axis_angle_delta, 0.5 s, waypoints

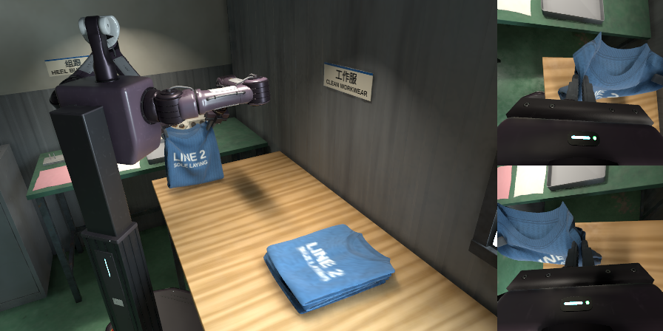R 530 -117 278, 20 55 -81, 75 -62 -24, 6. L 388 46 280, 57 13 -81, 53 -81 24, 7. Base. Camera -895 -870 842, 84 33 -44, 34 -94 -6

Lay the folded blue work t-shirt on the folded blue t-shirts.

right position: -1.7 -1.5 4.5; rotation: 0.19 -0.21 -0.96 5.6; gripper: 0.4
left position: -0.1 -0.2 4.5; rotation: 0.23 -0.22 -0.95 5.8; gripper: 0.4
base: 0.0 0.0 0.0
